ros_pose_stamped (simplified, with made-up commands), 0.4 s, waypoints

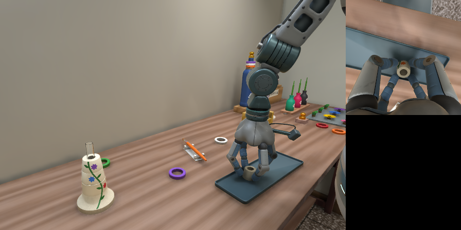R 364 -63 31, 0 0 -100, 76 65 0, 43, tips 0 -31 158, 31 0 157, 0 31 157, -31 0 158. Base. Camera 260 538 379, 50 -81 -30, -85 -53 0
pose: {position: {x: 0.3643, y: -0.0628, z: 0.0309}, orientation: {x: -0.421, y: -0.907, z: 0.000, w: 0.000}}
gripper: {position: 0.0433}
thumb: {thumb_x: 0.0000, thumb_y: -0.0312, thumb_z: 0.1575}
index: {index_x: 0.0309, index_y: 0.0000, index_z: 0.1574}
middle: {middle_x: 0.0000, middle_y: 0.0311, middle_z: 0.1574}
ring: {ring_x: -0.0312, ring_y: 0.0000, ring_z: 0.1576}
base: {forward: 0.0000, left: 0.0000, turn_left: 0.000}

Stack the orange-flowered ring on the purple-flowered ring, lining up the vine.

pose: {position: {x: 0.3642, y: -0.0629, z: 0.0310}, orientation: {x: -0.421, y: -0.907, z: 0.000, w: 0.000}}
gripper: {position: 0.0260}
thumb: {thumb_x: 0.0000, thumb_y: -0.0229, thumb_z: 0.1576}
index: {index_x: 0.0239, index_y: 0.0000, index_z: 0.1574}
middle: {middle_x: 0.0000, middle_y: 0.0241, middle_z: 0.1574}
ring: {ring_x: -0.0232, ring_y: 0.0000, ring_z: 0.1576}
base: {forward: 0.0002, left: 0.0000, turn_left: 0.000}
